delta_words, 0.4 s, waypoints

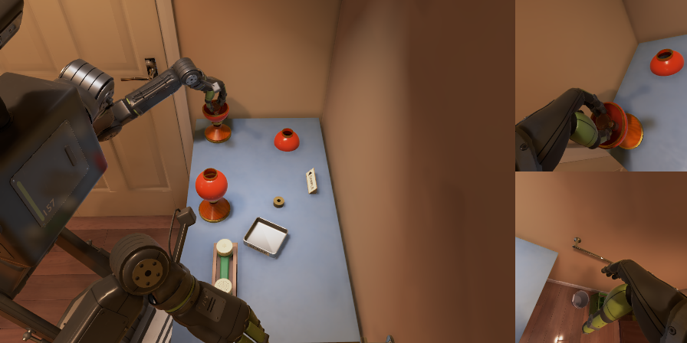R -45 665 240, 0 100 0, 96 0 -29, 96, tips 15 -12 123, 21 106 124, 4 106 125, -13 107 122, -28 104 102. L -142 911 1112, -1 100 1, -58 0 -82, 28, tips 16 -26 124, 23 -68 125, 6 -69 125, -10 -40 63, -21 -39 57. Base. Camera 1054, 1 75 66, 100 -1 0

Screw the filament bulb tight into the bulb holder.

R away 1 L left 1 down 3 away 1 tipnear 1 cw 40 close 15t499486497i499507499m500508498r500500495l501499497 B500500500
